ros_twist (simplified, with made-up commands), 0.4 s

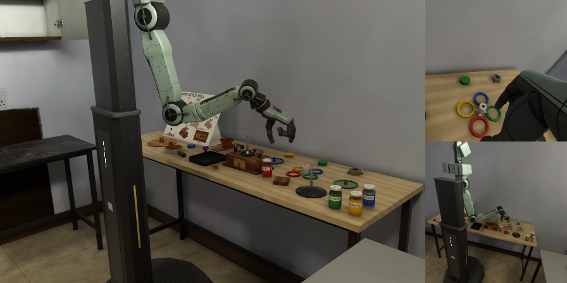R 438 -396 979, 16 11 -98, 72 -69 4, 37, tips 19 18 149, 19 95 150, 7 52 89, -13 49 80. Base. Camera -721 -1520 1391, 56 79 -25, 81 -59 -3

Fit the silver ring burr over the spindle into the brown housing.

twist: {linear: {x: 0.021, y: -0.126, z: -0.038}, angular: {x: 0.07, y: -0.05, z: -0.69}}
gripper: {position: 0.037}
thumb: {thumb_x: 0.000, thumb_y: 0.000, thumb_z: 0.000}
index: {index_x: 0.000, index_y: 0.000, index_z: 0.000}
middle: {middle_x: 0.000, middle_y: 0.000, middle_z: 0.000}
ring: {ring_x: 0.000, ring_y: 0.000, ring_z: 0.000}
cmd_vel: {linear: {x: 0.000, y: 0.000}, angular: {z: 0.000}}
